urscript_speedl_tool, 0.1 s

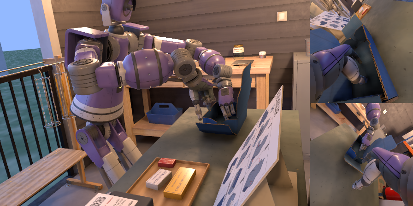R 140 319 912, 17 98 -6, 49 -3 87, 53, tips 15 1 125, 15 95 126, 6 43 74, -10 40 66. L 279 451 1158, 18 98 -6, 27 1 96, 31, tips 12 -14 123, 15 -75 124, 6 -43 73, -10 -41 64. Base. Camera 468, -3 28 96, 99 11 0

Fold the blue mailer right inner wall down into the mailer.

speedl(in_tool([0.048, -0.081, 0.074, -0.24, 0.02, 0.09]), a=5) # right
rq_move(139) # right
set_thumb([0.001, -0.017, 0.002]) # right
set_index([0.000, 0.000, 0.000]) # right
set_middle([0.000, 0.000, 0.000]) # right
set_ring([0.000, 0.000, 0.000]) # right
speedl(in_tool([0.000, 0.000, 0.000, 0.00, 0.00, 0.00]), a=5) # left
rq_move(162) # left
set_thumb([0.000, 0.000, 0.000]) # left
set_index([0.000, 0.000, 0.000]) # left
set_middle([0.000, 0.000, 0.000]) # left
set_ring([0.000, 0.000, 0.000]) # left
set_base([0.000, 0.000, 0.00])
